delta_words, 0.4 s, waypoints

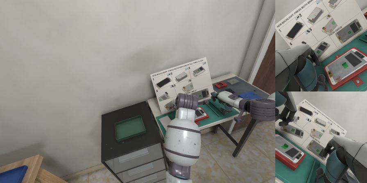R 370 660 565, -9 90 43, -29 -44 85, 27, tips 25 25 134, 25 91 135, 9 54 93. L 132 663 537, 0 100 0, 17 0 -98, 19, tips 24 -31 133, 25 -86 135, 8 -54 93. Camera 729, -13 61 78, 98 21 0

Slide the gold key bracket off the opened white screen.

R right 0 open 1t500500500i500500499m500500501 L right 16 down 49 away 2 tipnear 1 cw 1 tipright 2t500500500i500499500m500501500
